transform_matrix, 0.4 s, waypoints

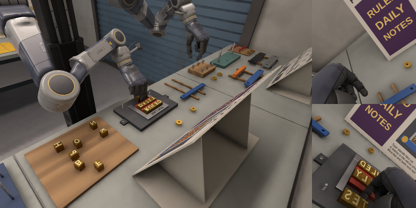R 319 79 886, 0 1 -100, 100 -1 0, 9, tips 15 30 124, 15 63 125, 6 45 62, -10 43 56, -22 42 51. L 410 325 1023, 0 0 -100, -100 1 0, 10, tips 15 -29 124, 15 -64 125, 6 -43 74, -10 -40 66, -21 -39 60. Base. Camera 771 -351 1305, -51 62 -59, 75 66 5
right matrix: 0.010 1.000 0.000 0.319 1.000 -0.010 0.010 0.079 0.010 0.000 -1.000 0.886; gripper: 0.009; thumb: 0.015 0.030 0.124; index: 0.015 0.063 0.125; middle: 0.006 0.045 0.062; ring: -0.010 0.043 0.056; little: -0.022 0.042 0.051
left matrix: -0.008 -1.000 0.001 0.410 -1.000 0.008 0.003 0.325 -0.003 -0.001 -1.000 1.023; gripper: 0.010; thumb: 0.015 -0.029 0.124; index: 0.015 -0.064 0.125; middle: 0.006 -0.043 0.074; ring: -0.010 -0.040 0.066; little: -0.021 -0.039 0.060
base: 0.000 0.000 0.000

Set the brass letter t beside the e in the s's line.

right matrix: 0.008 1.000 0.000 0.319 1.000 -0.008 0.011 0.079 0.011 0.000 -1.000 0.887; gripper: 0.013; thumb: 0.014 0.027 0.124; index: 0.015 0.065 0.125; middle: 0.006 0.045 0.063; ring: -0.010 0.042 0.057; little: -0.022 0.042 0.052
left thumb: 0.015 -0.028 0.124; middle: 0.006 -0.043 0.075; ring: -0.010 -0.041 0.065
